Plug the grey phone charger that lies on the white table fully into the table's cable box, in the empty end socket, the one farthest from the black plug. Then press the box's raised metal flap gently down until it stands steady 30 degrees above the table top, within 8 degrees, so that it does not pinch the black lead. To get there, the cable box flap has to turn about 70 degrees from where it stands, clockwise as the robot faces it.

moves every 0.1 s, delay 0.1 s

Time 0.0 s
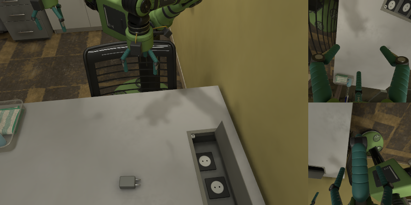C551 R402620450500600500422500563102e399584517 L490630397500600500578500437102e533590450

hold
R500497500 L500497500
R500491500e500491500 L500491500e500491500
R500482500e500482500 L500481500e500482500
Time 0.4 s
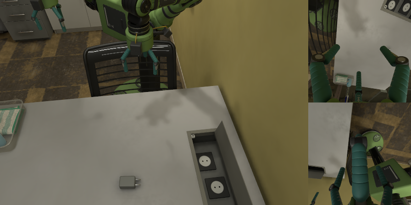C551 R402620450500600500422500563102e399584517 L490630397500600500578500437102e533590450

R500473500e501475499 L500473500e499474500
R500468500e501474498 L500468500e498472500
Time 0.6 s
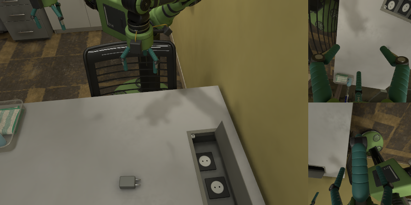C551 R402618450500600500422500563102e400582516 L490627397500600500578500437102e532588450

R500468500e501474498 L500469500e498472500
R500471500e500473499 L500471500e499472500
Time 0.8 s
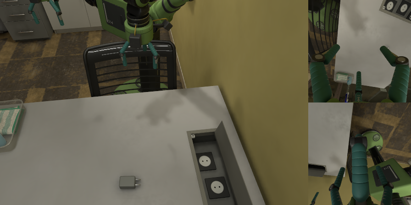C551 R402612450500600500422500563102e400577516 L490622397500600500578500437102e532583450

R500474500e500473500 L500474500e500473500
R500479500e499472502 L500479500e502475500
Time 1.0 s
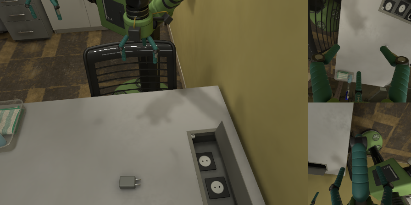C551 R402607450500600500422500563102e400573516 L490616397500600500578500437102e532578450

R500486500e498478503 L500486500e503481500
hold
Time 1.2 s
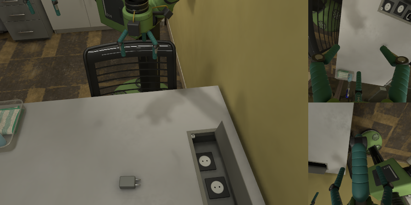C551 R402603450500600500422500563102e400568516 L490612397500600500578500437102e532573450

hold
hold
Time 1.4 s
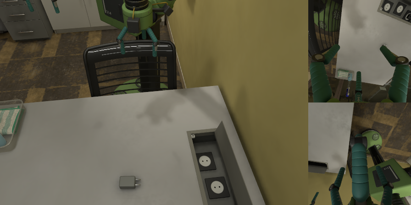C551 R402602450500600500422500563102e399565517 L490611397500600500578500437102e533571450

hold
hold
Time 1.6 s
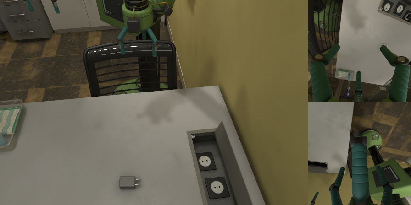C551 R402602450500600500422500563102e399565517 L490611397500600500578500437102e533571450

L499507494497506502500
L497515487493513504500
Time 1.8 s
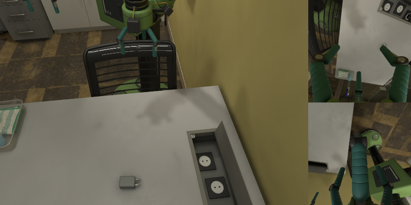C551 R402602450500600500422500563102e399565517 L490611397500600500578500437102e533571450

L496527476487522506500
L495533468482528507500
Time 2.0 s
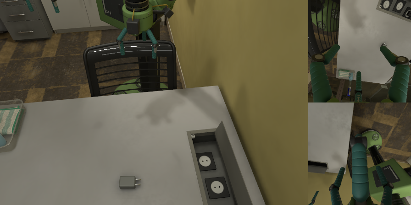C551 R402601450500600500422500563102e399565517 L489613396498600497574499433102e534572449

L494538464478532507500
L494538462476534506485
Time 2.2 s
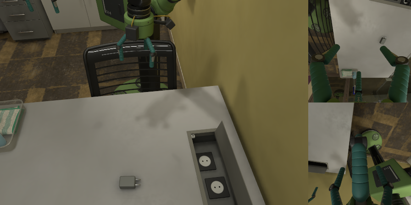C551 R402602450500600500422500563102e399565517 L488618391493599489563496423102e538577447

L493538462474535504500
L493537462473534502475
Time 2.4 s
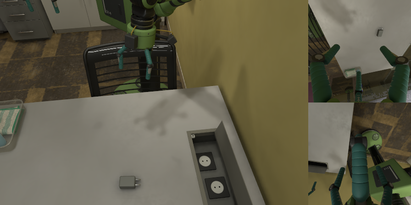C551 R402601450500600500422500563102e399565517 L487625384486596478547487413100e544583446

L493537463471533500500
L494535463470531498485e523557493
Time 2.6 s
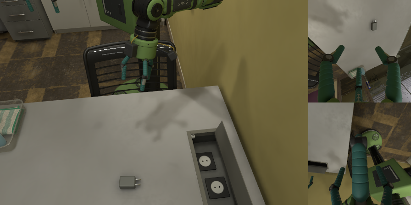C551 R402601450500600500422500563102e399565517 L486631378479592467529474408077e549592444

L494534464469530496500e519557495
L493532466469528494500e514540500
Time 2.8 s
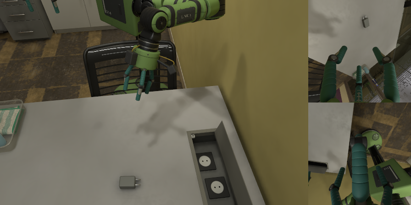C551 R402602450500600500422500563102e399565517 L485637372472585456512458410064e553601442

L492532466468527493500e510522504
L493532466467525492500
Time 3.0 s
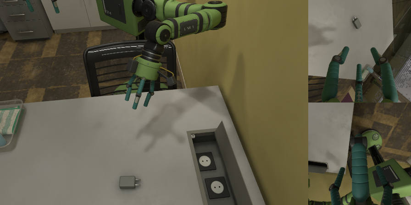C551 R402601450500600500422500563102e399565517 L484643366466578447496442418062e556610442

L494538464471520492500
L495543461477514493500
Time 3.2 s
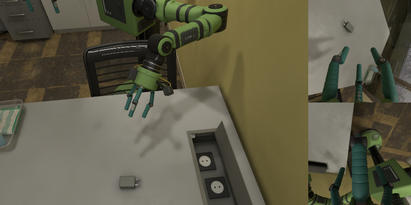C551 R402601450500600500422500563102e399565517 L483648360460568439481429432062e557612442

L494551456487508496500
L495557452
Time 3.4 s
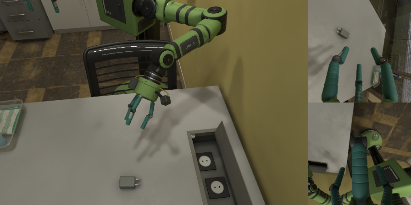C551 R402601450500600500422500563102e399565517 L482655354457560433472420446062e556616441

L496561453
L496560457
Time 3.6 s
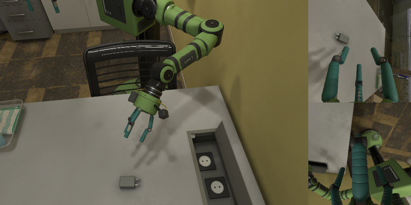C551 R402601450500600500422500563102e399565517 L480663346455558432469418452062e553629437

L496553466
L497544474
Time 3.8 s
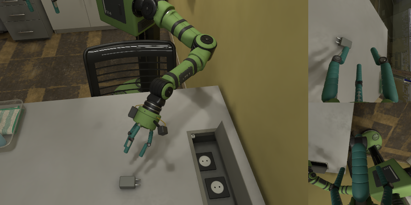C551 R402602450500600500422500563102e399565517 L480674338455558432469418452062e547641433

L499528484
L501515492
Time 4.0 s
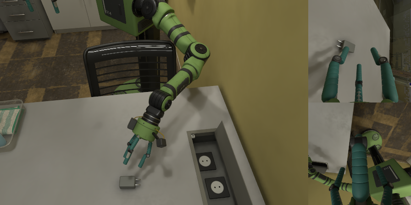C551 R402602450500600500422500563102e399565517 L478682333455557432469418452062e542648432

hold
hold
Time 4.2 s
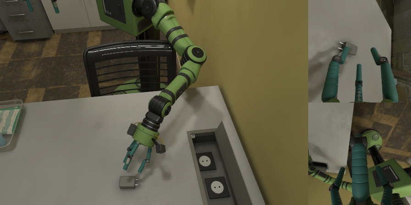C551 R402602450500600500422500563102e399565517 L478685331455558432469418452062e539650431

hold
hold
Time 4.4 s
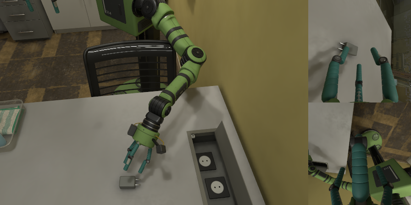C551 R402601450500600500422500563102e399565517 L479685331455557432469418452062e539650431

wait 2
L501500499
hold
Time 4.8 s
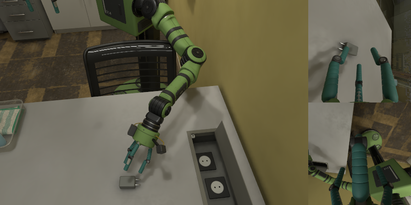C551 R402601450500600500422500563102e399565516 L479685331455558432469418451062e539650431

hold
L500500500
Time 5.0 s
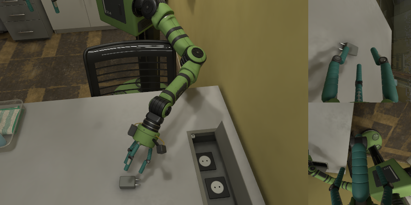C551 R402601450500600500422500563102e399565516 L479685331455558431469418451062e539650431

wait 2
L497503495499500500460
L493508490499500500460
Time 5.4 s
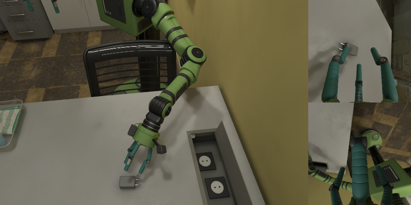C551 R402601450500600500422500563102e399565516 L479685331455558432469418451062e539650431

L489514484500500500460
L487518482500500500463
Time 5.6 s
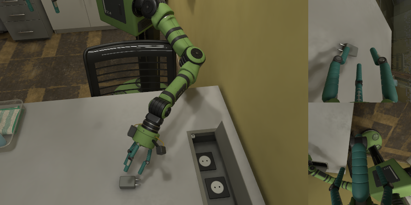C551 R403601450500600500422500563102e399565516 L478686330455557431469418452051e538651430

L488522484
L490524487
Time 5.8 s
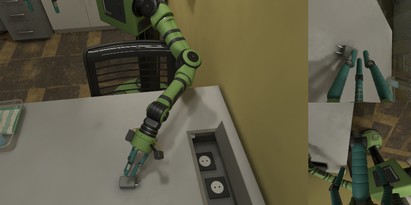C551 R402601450500600500422500563102e399565517 L476689327455557431469418452022e533654429

L494521492
L498516496500500499500
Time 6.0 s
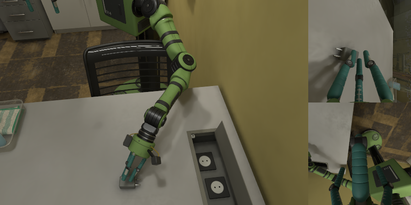C551 R402602450500600500422500563102e399565517 L474693324455557431469418452022e528656427

L503509503502500498500
L508506510504500497500
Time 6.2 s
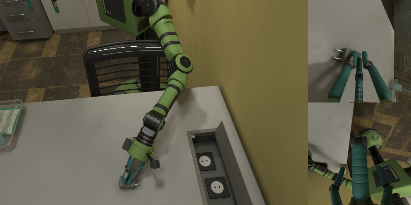C551 R402601450500600500422500563102e399565517 L473696323455557431469418452014e526657427

L514506518507500495500
L519506525509500494500
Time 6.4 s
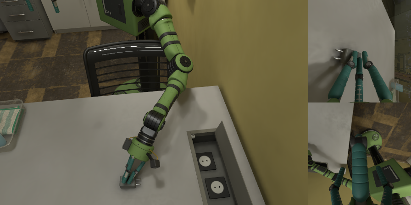C551 R402601450500600500422500563102e399565517 L474696324456558432468419451014e527657427

L525506532512500492500
L529506538515500491500
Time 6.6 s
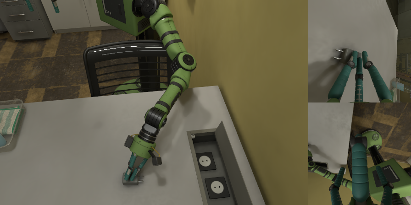C551 R402601450500600500422500563102e399565516 L477696328457562434466421448014e531655428

L532506542516500490500
L533506544517501489500
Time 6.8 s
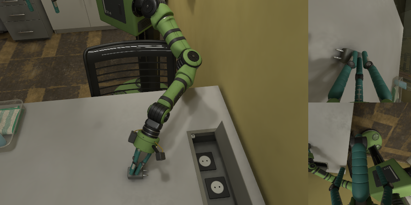C551 R402601450500600500422500563102e399565516 L481696333460568438463427443014e536652430

L533506545517501489500
L533506545517501489500
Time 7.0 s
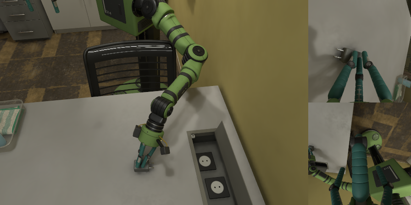C551 R402601450500600500422500563102e399565516 L486696340464575445459434437014e542648432

L532507544517500490500
L531507541516500490500
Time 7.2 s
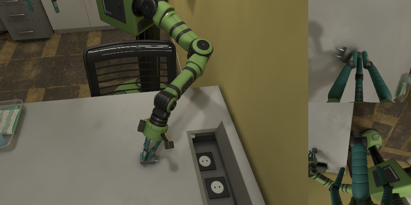C551 R402601450500600500422500563102e399565516 L492696348469582452455442432014e547642434

L527506536514500491500
L522505529511501493500
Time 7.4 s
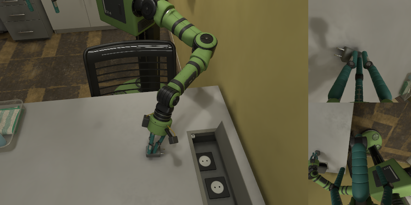C551 R402601450500600500422500563102e399565516 L497696354473587459452451427014e550637435

L513498519508501495500
L506490510505500497529
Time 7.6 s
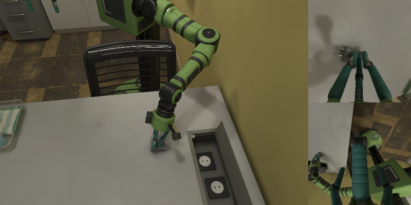C551 R402601450500600500422500563102e399565516 L501696359477591464450458424014e552632436

L501484504504496499500
L499481501505491501540
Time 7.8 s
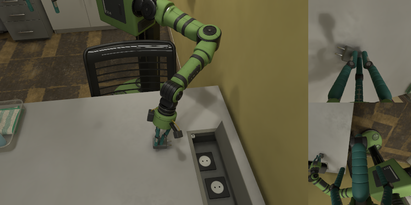C551 R402601450500600500422500563102e399565516 L502696362479592468449461423014e553630437

L497484502508486501540
L496487502509483501517
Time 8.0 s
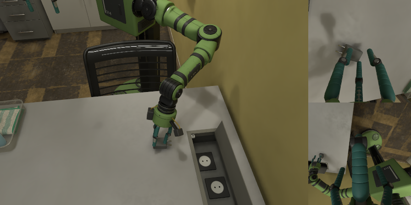C551 R402601450500600500422500563102e399565516 L502692362480593469452463420055e553630437

L496489501510481501500
L496491501509480501500
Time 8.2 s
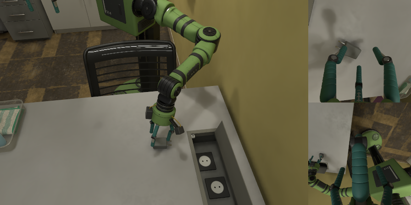C551 R402601450500600500422500563102e399565516 L501690362482594472460467414072e551633436

L496492501509480501500
L495494502509480500500
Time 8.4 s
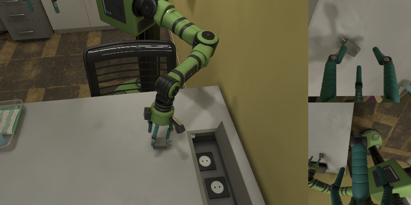C551 R402601450500600500422500563102e399565516 L501688362484596476471472409072e549636434

L495496502509480499500
L495497502509479499500
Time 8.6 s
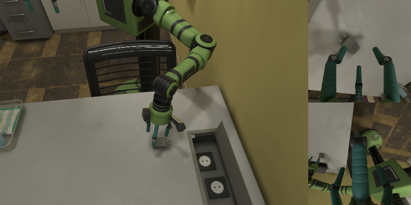C551 R402601450500600500422500563102e399565516 L500687363486597479482476405072e547638433

L495499501508479499500
L496499501508479498500
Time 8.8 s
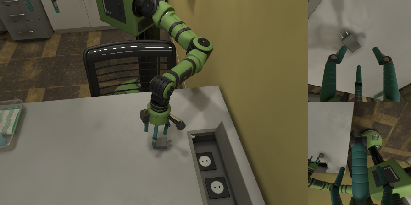C551 R402601450500600500422500563102e399565516 L499686363489598483493482402072e544640431

L496501501507480498500
L496501502507480498500
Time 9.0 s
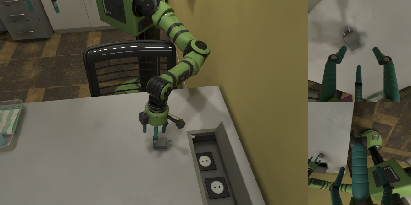C551 R402601450500600500422500563102e399565517 L499686363492599486506486401072e541642429

L496503502507480497500
L497503502507479497500
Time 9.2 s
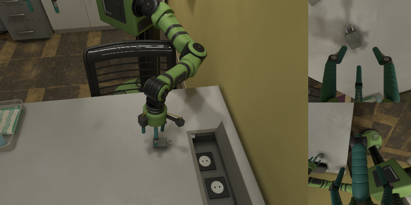C551 R402601450500600500422500563102e399565517 L498686363495599489517490402072e538643427

L497504501506480497500
L499504501506481497500
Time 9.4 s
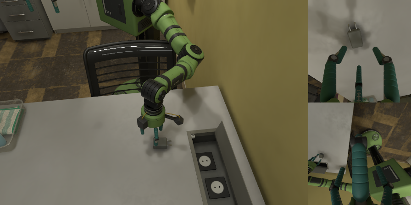C551 R402601450500600500422500563102e399565517 L497687364497600493529494404072e535644426

L499504501505484497500
L500504501504487497500
